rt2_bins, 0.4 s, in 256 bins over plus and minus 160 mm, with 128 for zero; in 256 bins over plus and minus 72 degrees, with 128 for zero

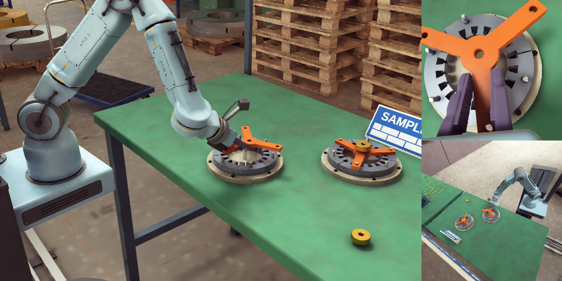R 409 -398 88, 77 -12 -63, -16 -99 0, 21. Base. Camera -343 -1116 636, 59 66 -46, 74 -68 -2

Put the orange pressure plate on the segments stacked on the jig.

0 131 140 128 127 128 133 221 128 128 128
